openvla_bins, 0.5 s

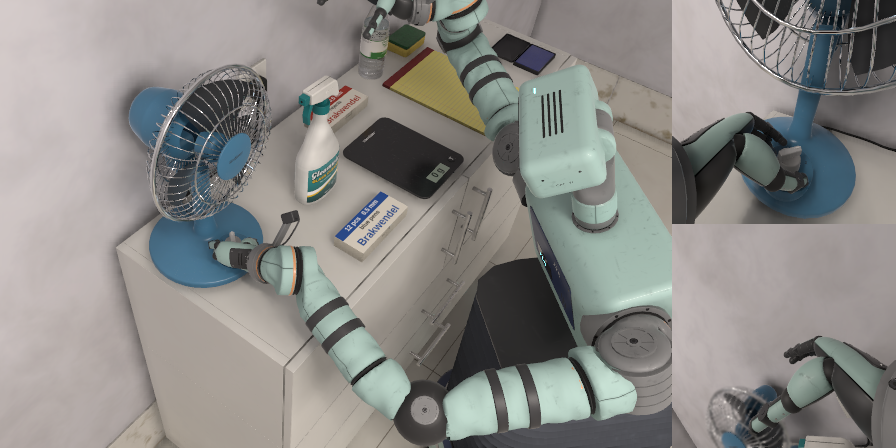R 16 -330 1069, -71 60 -37, -69 -67 25, 81, tips 13 -10 103, 18 89 104, 3 90 105. L -184 33 1212, -14 -18 97, 99 -5 13, 29, tips 13 -10 105, 12 -68 105, 5 -36 62. Camera 982, 7 -67 -74

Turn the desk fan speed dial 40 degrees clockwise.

128 128 128 128 128 128 255 128 128 128 128 128 128 128 128 128 146 138 85 128 128 128 112 128 131 128 128 125 128 128 128 128
